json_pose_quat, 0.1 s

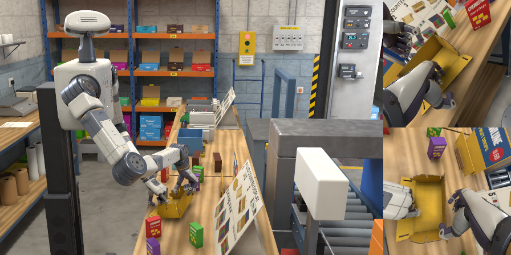R 448 -50 96, -26 -23 -94, 71 62 -35, 39, tips 15 9 115, 15 83 116, 6 44 74, -10 40 66, -21 39 60. L 335 0 1, 9 -6 -99, -82 56 -11, 31, tips 17 -18 106, 15 -83 111, 6 -44 75, -10 -40 66, -22 -39 59. Base. Camera 500 -1611 890, -1 96 -29, 100 1 1
{"right": {"position": [0.448, -0.050, 0.096], "rotation": [0.074, -0.407, -0.896, 0.159], "gripper": 0.039, "thumb": [0.015, 0.009, 0.115], "index": [0.015, 0.083, 0.116], "middle": [0.006, 0.044, 0.074], "ring": [-0.010, 0.040, 0.066], "little": [-0.021, 0.039, 0.060]}, "left": {"position": [0.335, 0.000, 0.001], "rotation": [0.025, -0.467, 0.883, -0.049], "gripper": 0.031, "thumb": [0.017, -0.018, 0.106], "index": [0.015, -0.083, 0.111], "middle": [0.006, -0.044, 0.075], "ring": [-0.010, -0.040, 0.066], "little": [-0.022, -0.039, 0.059]}, "base": [0.000, 0.000, 0.000]}

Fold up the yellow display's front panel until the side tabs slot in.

{"right": {"position": [0.454, -0.051, 0.085], "rotation": [0.073, -0.407, -0.896, 0.159], "middle": [0.006, 0.044, 0.075], "little": [-0.022, 0.039, 0.060]}, "left": {"position": [0.335, 0.000, 0.002], "rotation": [0.043, -0.466, 0.881, -0.077], "gripper": 0.030, "index": [0.015, -0.082, 0.111], "middle": [0.006, -0.044, 0.074], "little": [-0.021, -0.039, 0.060]}, "base": [0.000, 0.000, 0.001]}
